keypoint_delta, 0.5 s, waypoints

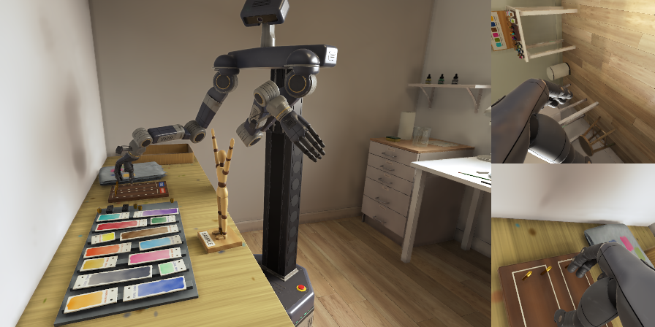R -550 451 1300, -1 100 0, -88 -1 48, 56, tips 15 11 124, 24 82 125, 6 83 125, -10 40 66, -21 39 59. L 219 221 975, 70 65 30, -13 -29 95, 96, tips 15 12 123, 21 -106 124, 4 -106 125, -13 -107 122, -28 -104 102. Base. Camera 533, 0 27 96, 100 -1 0

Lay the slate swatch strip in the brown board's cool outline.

R528500509452502464550499548t500500500i500500500m500500500r500500499l500500500 L500500500 B500500500
